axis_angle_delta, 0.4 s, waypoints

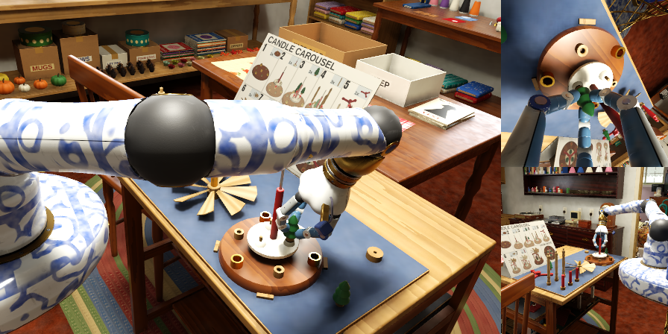R 516 -166 100, -16 37 -92, -33 86 40, 17, tips 0 -16 146, 14 8 146, -15 8 145. Base. Camera 82 -640 606, 48 70 -52, 85 -52 9

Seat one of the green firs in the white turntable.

position: 0.0 0.0 -0.5; gripper: 0.3; thumb: 0.0 1.2 -0.6; index: -1.5 -0.9 -0.9; middle: 1.5 -0.7 -0.7
base: 0.0 0.0 0.0
